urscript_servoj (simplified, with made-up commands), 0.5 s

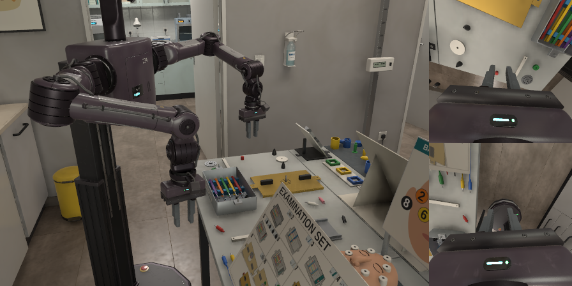R joints 101 65 -116 109 -75 0 -5, 420 -325 157, -4 -2 -100, -67 -74 4, 30. L joints 103 63 -118 101 -73 2 82, 458 345 164, 0 1 -100, -70 -71 -1, 24. Torso joints 856. Base. Camera 769 -1053 709, -30 87 -38, 95 32 -3
right: servoj([1.7607, 1.1388, -2.0252, 1.8995, -1.3175, -0.0085, -0.0879])
right: rq_move(186)
left: servoj([1.8060, 1.1041, -2.0658, 1.7676, -1.2736, 0.0396, 1.4348])
left: rq_move(199)
set_torso([0.856])
set_base([0.000, 0.000, 0.0000])

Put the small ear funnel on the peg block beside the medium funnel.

left: servoj([1.8062, 1.1054, -2.0657, 1.7693, -1.2733, 0.0387, 1.4352])
set_base([0.005, 0.010, -0.0405])
